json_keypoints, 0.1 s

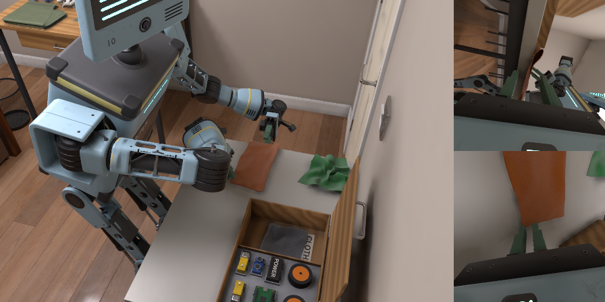R 347 78 35, 49 0 -87, 87 1 49, 14. L 424 314 2, 0 -100 0, -1 0 100, 44. Base. Camera 642 -878 1096, -22 69 -69, 96 29 -2
{"right": {"points": [288.3, 77.3, 139.4, 331.7, 77.7, 26.3, 361.4, 77.9, 42.8]}, "left": {"points": [423.2, 434.0, 1.5, 423.6, 314.2, 34.0, 423.9, 313.9, -29.9]}, "base": [0.0, 0.0, 0.000]}

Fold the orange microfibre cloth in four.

{"right": {"points": [292.5, 61.0, 160.1, 316.1, 63.0, 39.8, 362.2, 61.7, 59.2]}, "left": {"points": [423.4, 433.6, 1.5, 423.7, 313.7, 33.9, 424.0, 313.5, -30.0]}, "base": [0.0, 0.1, 0.000]}
